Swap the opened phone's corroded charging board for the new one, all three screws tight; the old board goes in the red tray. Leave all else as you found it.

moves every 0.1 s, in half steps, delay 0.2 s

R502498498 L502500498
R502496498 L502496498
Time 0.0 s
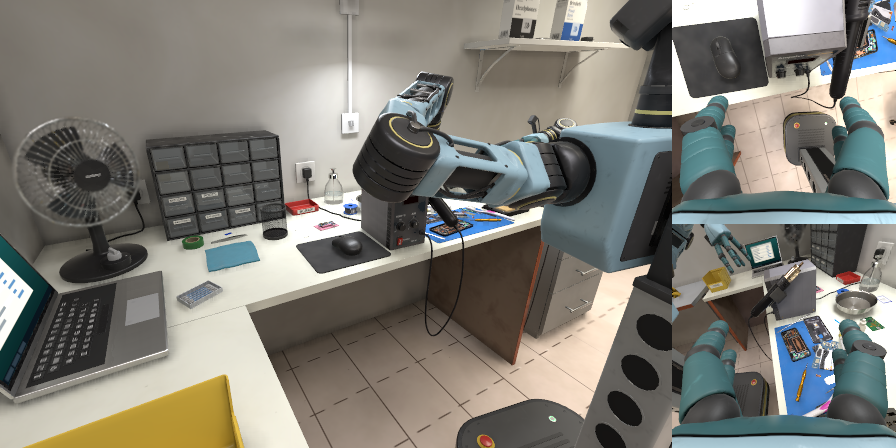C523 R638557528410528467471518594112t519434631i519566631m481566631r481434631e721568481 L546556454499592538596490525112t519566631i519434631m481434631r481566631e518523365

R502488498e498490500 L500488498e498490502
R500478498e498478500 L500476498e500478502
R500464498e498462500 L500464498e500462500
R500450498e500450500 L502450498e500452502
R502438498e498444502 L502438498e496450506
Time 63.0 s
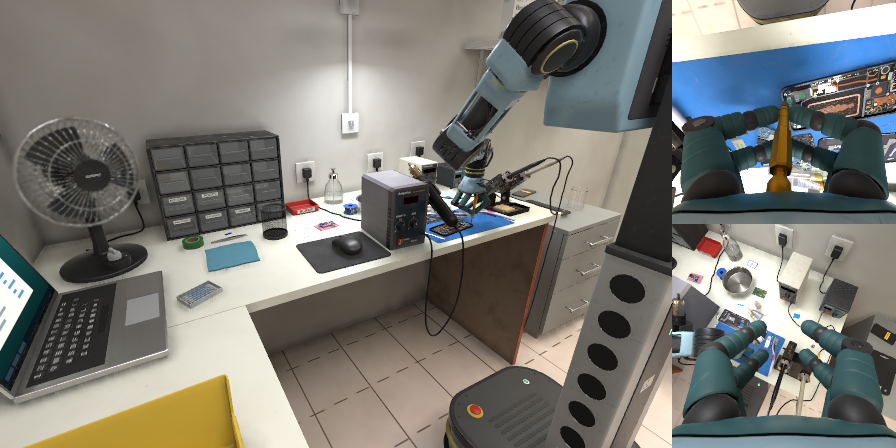C523 R642510555449577539562500579035t519474631i519526631m481526631r481474631e741486514 L609605521500600500405500467005t519511609i519489609m481494607r481506607e570536456

L506506498502554502500
L514504499502596500500t500501500i500499500m500496501r500504501
L518504495500630500500m500496501r500503501
L519504491500646500500r500503501
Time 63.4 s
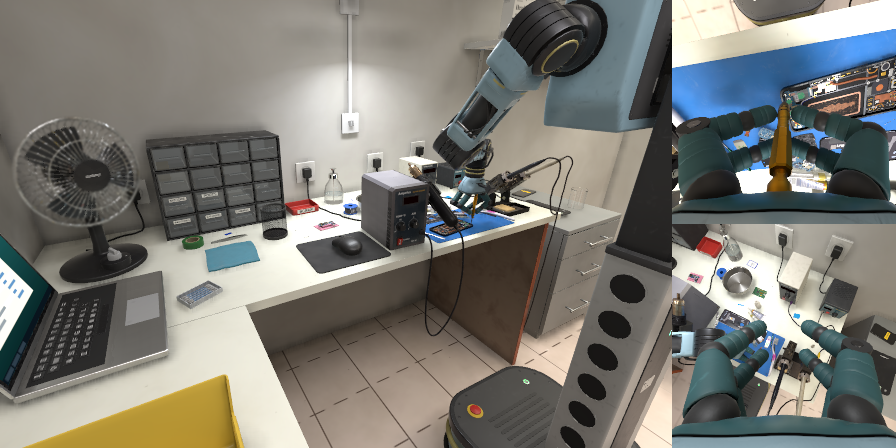C523 R642510555449577539562500579035t519474631i519526631m481526631r481474631e741486514 L610605521500600500402500481013t519515609i519485609m481489608r481511607e570535458

L519504487500650500500m500498501r500502501
L517504483500652500500r500501501
L515504479500652500500
L511504477500652498500
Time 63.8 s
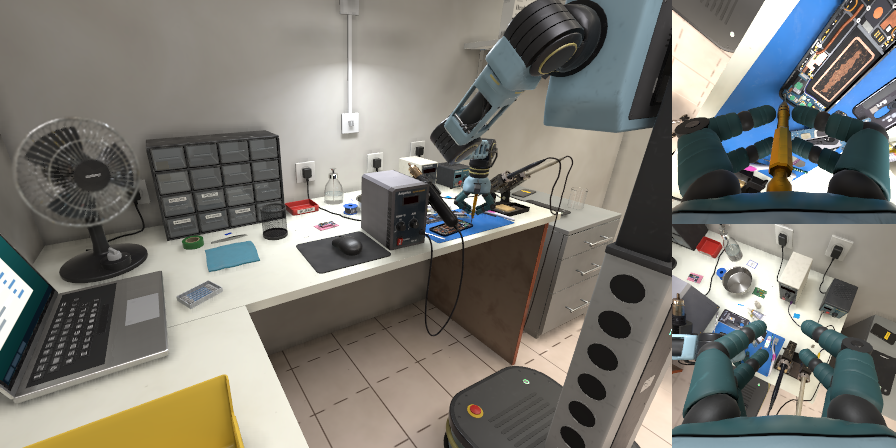C523 R642510555449577539562500579035t519474631i519526631m481526631r481474631e741486514 L613605520500600500416500555013t519514609i519485609m481486609r481514608e569532461

L504504476500652498500
L500506474500652498500
L494504472500654500500
L490504475500654500500
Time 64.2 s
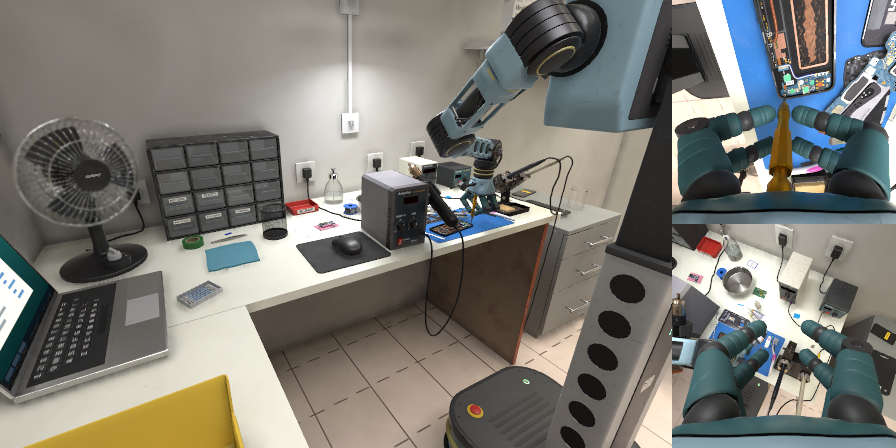C523 R642510555449577539562500579035t519474631i519526631m481526631r481474631e741486514 L615605518500600500474500596013t519514609i519485609m481485609r481515609e566529462

L486504475498652500500
L483504479498652498500
L479504483498652500500
L475504488498652500500
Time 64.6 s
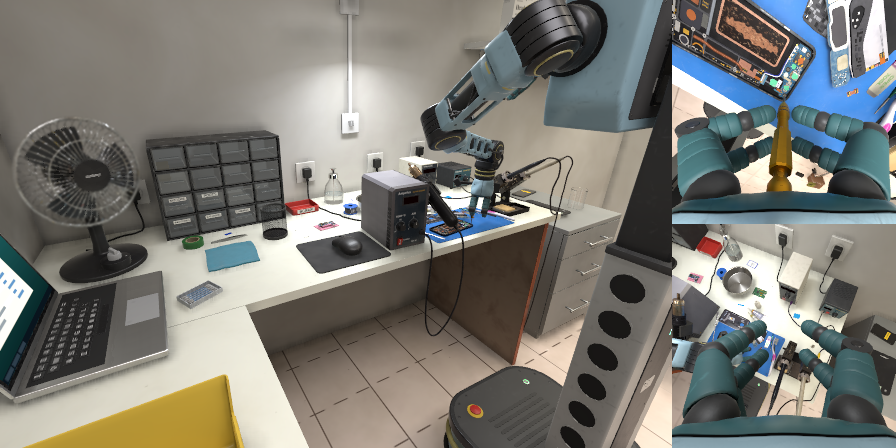C523 R642510555449577539562500579035t519474631i519526631m481526631r481474631e741486514 L614605514499600501562500578013t519514609i519485609m481485609r481515609e561524464

L475504492498652500500
L474504496498652500500
L474504502498652500500
L474504506498652500500
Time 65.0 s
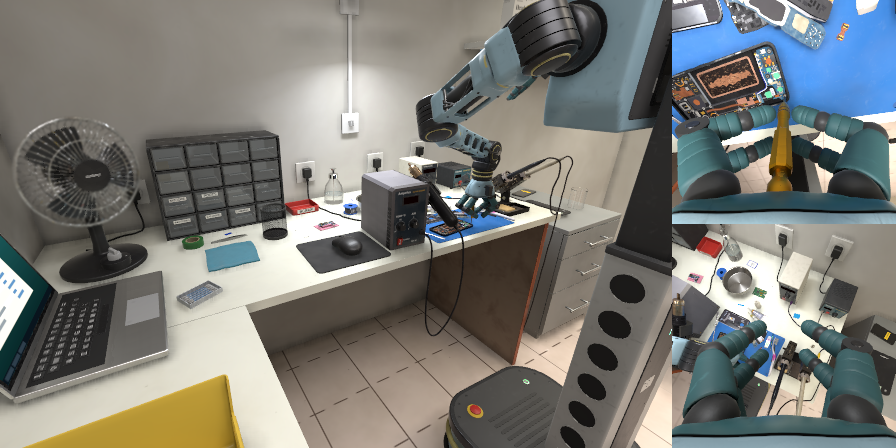C523 R642510555449577539562500579035t519474631i519526631m481526631r481474631e741486514 L610605512499600501600501507013t519514609i519485609m481485609r481515609e557519466

L479506509498652500500
L481504513498652500500
L485504517498654500500
L489504521498654500500
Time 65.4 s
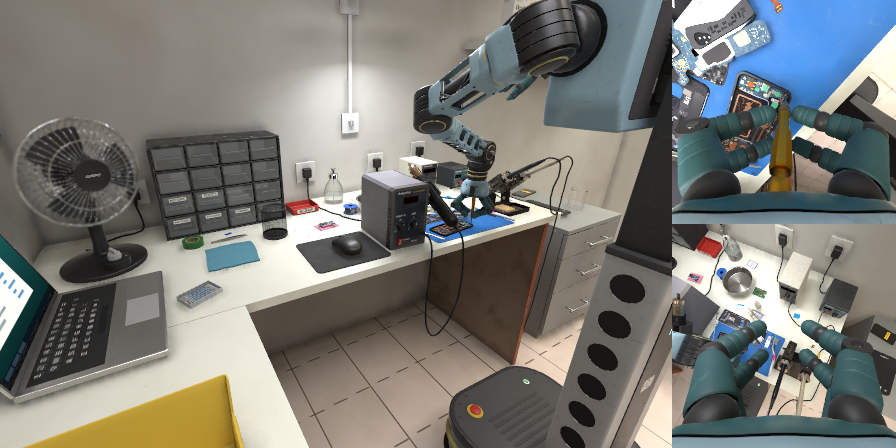C523 R642510555449577539562500579035t519474631i519526631m481526631r481474631e741486514 L607606514500600501573501432013t519514609i519485609m481485609r481515609e556515468

L493504522500654500500
L499504520500642500500
L501504514500602502500
hold
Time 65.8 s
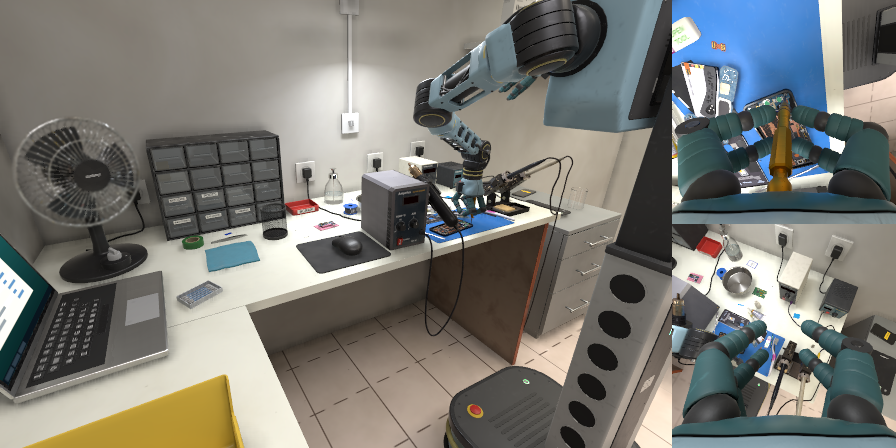C523 R642510555449577539562500579035t519474631i519526631m481526631r481474631e741486514 L606605517501600500508500400013t519514609i519485609m481485609r481515609e558513470

hold
hold
L498504498500502500500
hold
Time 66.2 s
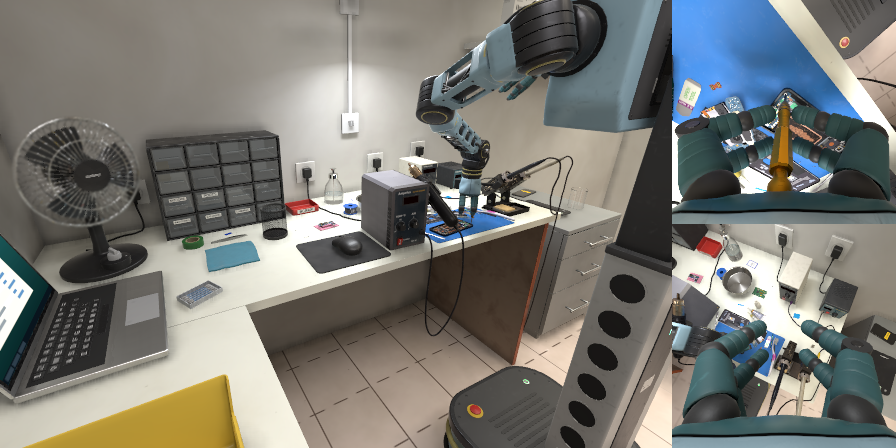C523 R642510555449577539562500579035t519474631i519526631m481526631r481474631e741486514 L606605519500600500465500406013t519514609i519485609m481485609r481515609e560511472

hold
Lt500499500i500501500m500501500r500499500
Lt500495500i500505500m500505500r500495500
L498506496500498500500
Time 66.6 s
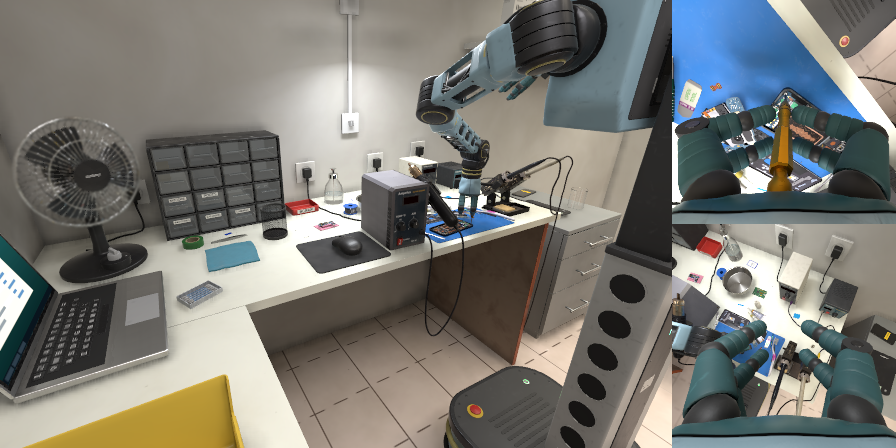C523 R642510555449577539562500579035t519474631i519526631m481526631r481474631e741486514 L606605519500600500464500407013t519514609i519485609m481485609r481515609e560511472

L498506496500496500500t500495500i500505500m500505500r500495500
Lt500501499i500500499m500505500r500495500
L498504496500496502500t500501499i500500499m500505500r500495500
L498504494500488502500m500505500r500495500
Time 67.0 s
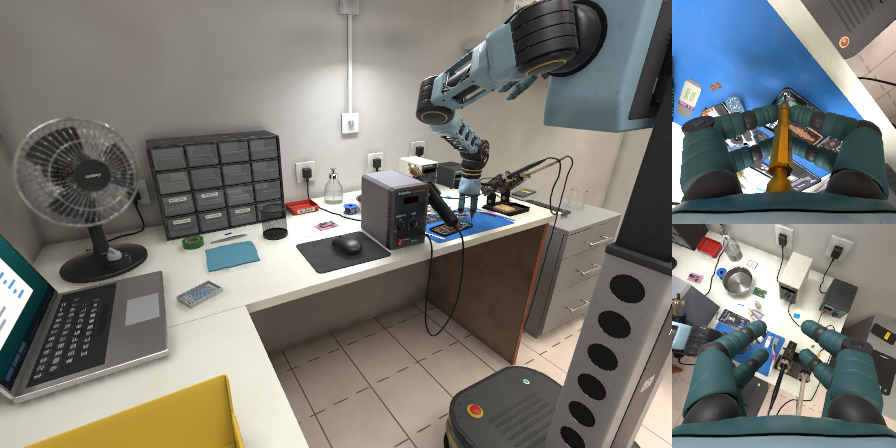C523 R642510555449577539562500579035t519474631i519526631m481526631r481474631e741486514 L606605519501600500466500406006t519511610i519488610m481491609r481509609e559512471

L497504488500450502500t500497499i500503499m500501499r500499499
L497504480500408500500t500495498i500506497m500503497r500497497
L498506474500372500500t500494496i500509494m500505494r500495494e485520483
L500506472500356500500t500494496m500506494r500494494e485524479
